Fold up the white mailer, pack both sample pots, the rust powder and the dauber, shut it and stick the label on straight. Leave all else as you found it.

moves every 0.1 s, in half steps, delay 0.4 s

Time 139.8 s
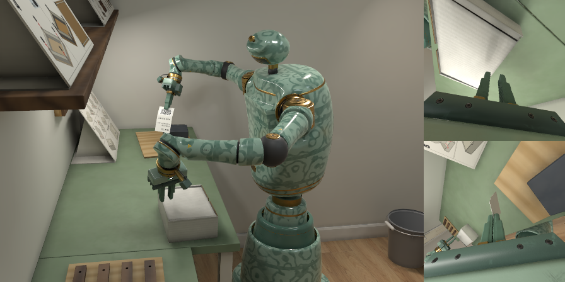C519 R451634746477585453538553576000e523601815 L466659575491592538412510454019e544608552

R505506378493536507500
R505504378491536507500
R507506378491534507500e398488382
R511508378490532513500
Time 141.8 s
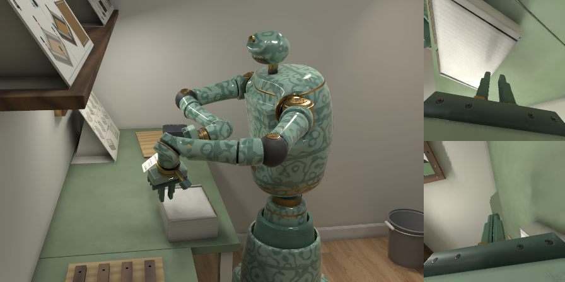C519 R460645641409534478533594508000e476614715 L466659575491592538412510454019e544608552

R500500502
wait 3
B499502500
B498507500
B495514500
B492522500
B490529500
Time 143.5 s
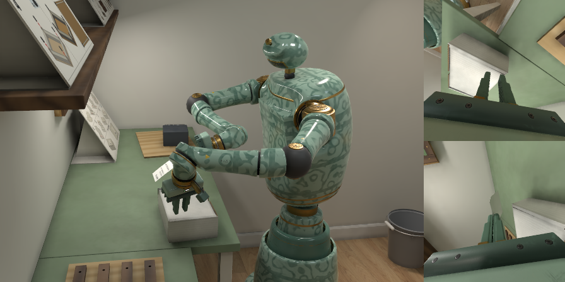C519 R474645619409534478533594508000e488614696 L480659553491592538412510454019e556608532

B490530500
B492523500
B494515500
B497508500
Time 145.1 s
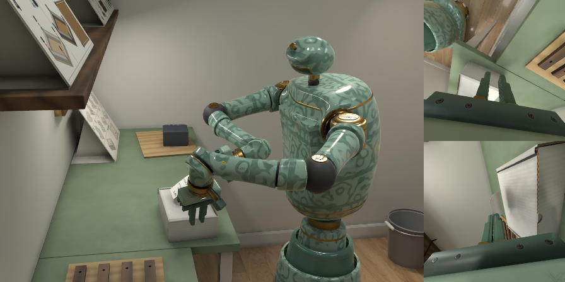C519 R489649595409534479534594508000e505617669 L491659541494595530409507459019e566607509

R506510501 L469496589478514499500
R510518503 L469496589480514498500
R512526503 L469498591484510498500
R514532504e507514495 L472506591488508499500e449488582
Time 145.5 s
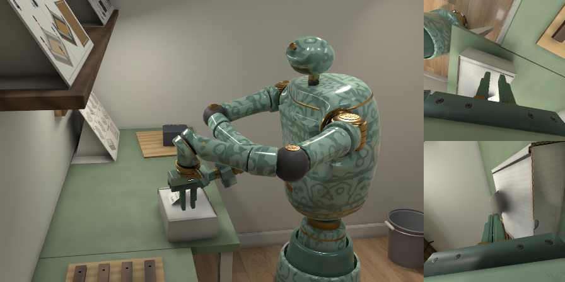C519 R487653595408534479533594508000e505618669 L484658560500599516405505468019e552604519

R512534501 L480518582
R508532501 L486528565
R504518500 L492536535
L496538514
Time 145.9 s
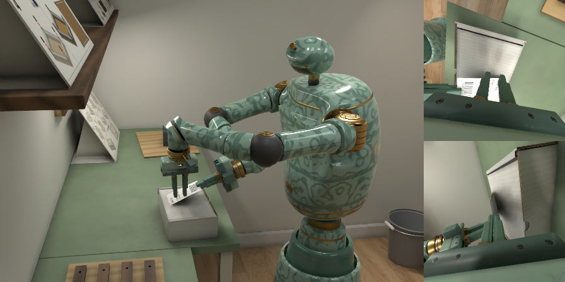C519 R489658596409534479534594508000e506621669 L477658580502600502403503476019e537601537

R502500500 L502532502500500502500
L502526500
L502514498
L500510498500500502500
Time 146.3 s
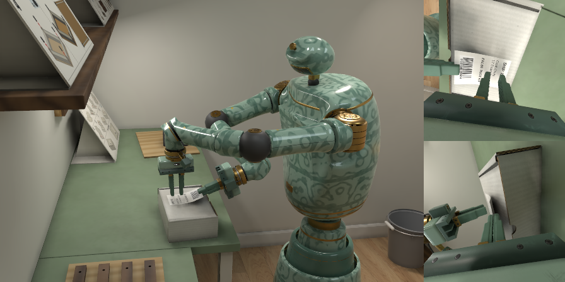C519 R491663596408534479533594508000e507624668 L474664591503600501403503477019e531603549

R502492500 L500510498497500510500
R502488500500500500512 L500510498496500518500
L500510498496500514500
hold
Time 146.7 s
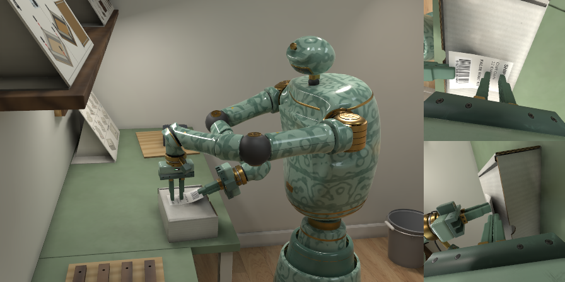C519 R491664596409534479534594508000e507623668 L474668592502600500403502477019e531606549

L500510498500500502500
R500498502 L500506498
R515494506 L502492498
R530490518500500496508 L508476501500500498500
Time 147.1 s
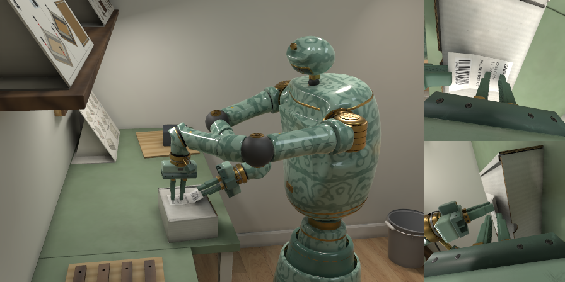C519 R491662596409535479534594508012e507623668 L474668592493600498403493477019e533606546

R525484545502502482500e487502541 L527464507500500496500
R503478575504504464510e470476575 L551466512501500492500
R478478596508504453500 L561486516503500490500
R463478604511504447510 L557506513503500490500
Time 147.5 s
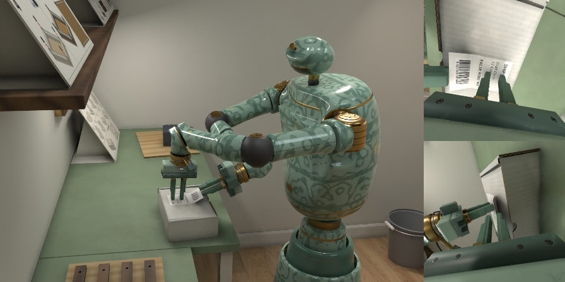C519 R493662597409535479534594508012e507624668 L474667591493600498403493477019e533606546

R457476605509504445500 L535520508501500492500
R459474604509504447507 L516530504501500494500
R462478594508504451500 L506532501
R466482580507504457504 L502526498500500498500
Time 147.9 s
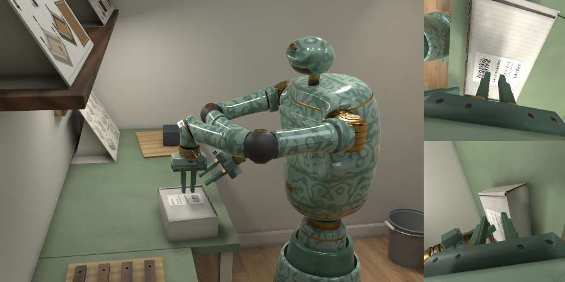C519 R492658614422560483559580511039e503621684 L485662594498600500403498477019e534601542

R474484561504502466500 L502514500
R482488546503502476500 L502510500500500500500
R489494525504502486500 L502510500499500508500
R495498507 L502510500496500518500
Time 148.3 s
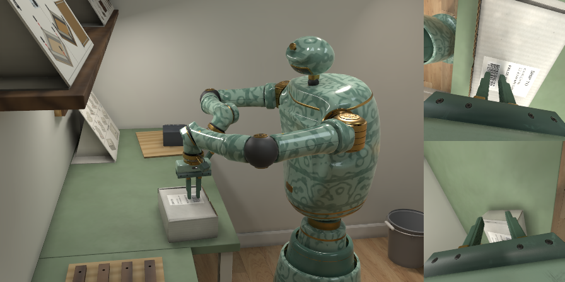C519 R484653635450586489585551512050e502612710 L488668595501600500403501477019e535604541

hold
L502510500500500504500
hold
hold
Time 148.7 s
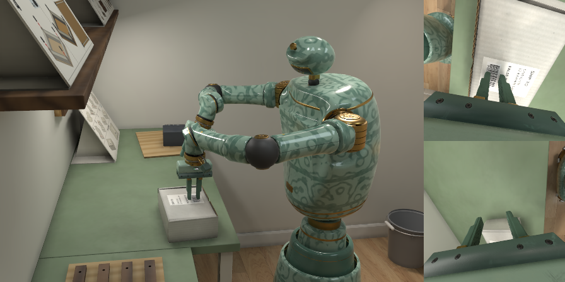C519 R481651643464593491592537513050e504609720 L488669595496600499403496477019e535605540

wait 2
L502486500
L501464494502500500504
L500448466506496501500
L504448434512492500509
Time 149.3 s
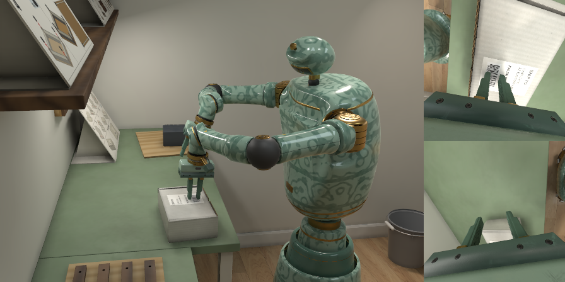C519 R481651643464593492592537512050e504609719 L488668595492600498403492477019e536605539

L506464406518490498500
L506484390520488499506
L506494384522488499500
L507494382523488497506
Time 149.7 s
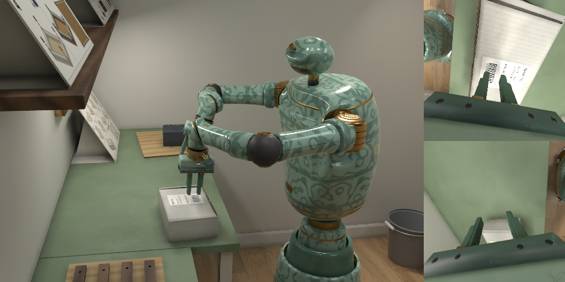C519 R480651643464593492592537512050e504609719 L488662592492600500403493476023e538601536

L507494382523488497500
L506494384522488499505
L506494390520488499500
L506494400518488498504
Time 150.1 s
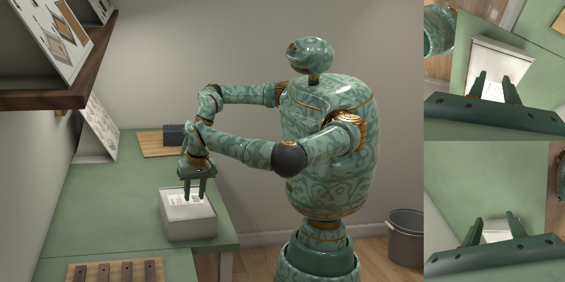C519 R481651643464593492592537512050e504609719 L489657569493599514406498467036e552603519

L504496418514490500500e524498487
L504498436510492499500
L502496464
hold
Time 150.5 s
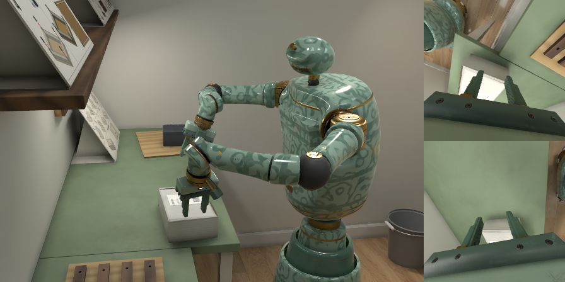C519 R481651643464593492592537512050e504609720 L490656544492595530409506459047e564606510

L500500500500500500500
hold
hold
hold
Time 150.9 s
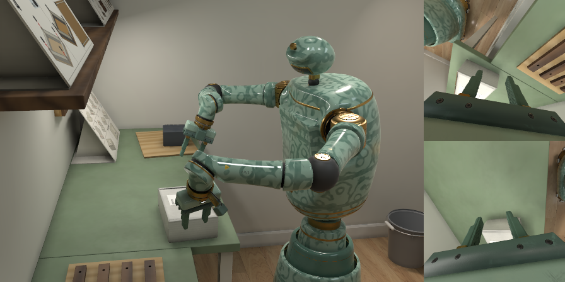C519 R481651643464593492592537512050e504609719 L490655530491592538411510455051e568606508

hold
hold
hold
hold
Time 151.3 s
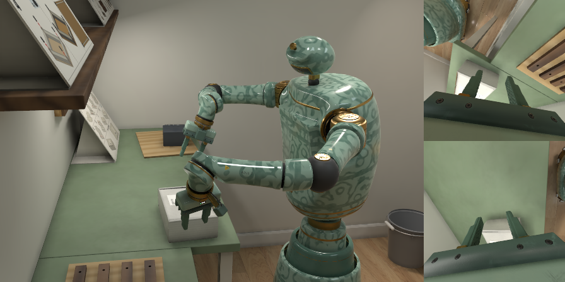C519 R481651643464593492592537512050e504609719 L490655530491592538411510455051e568606508

hold
hold
hold
hold
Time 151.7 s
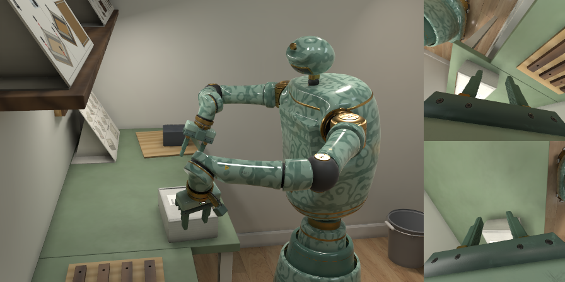C519 R481651643464593492592537512050e504609719 L490655530491592538411510455051e568606508

hold
hold
hold
hold
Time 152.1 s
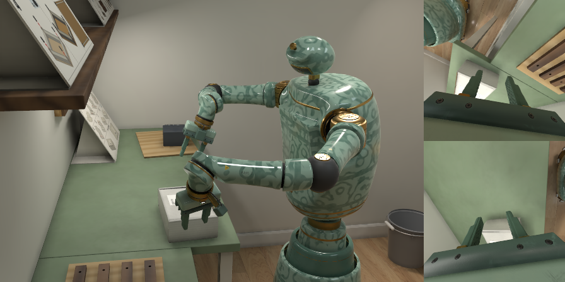C519 R481651643464593492592537512050e504609719 L490655530491592538411510455051e568606508

done
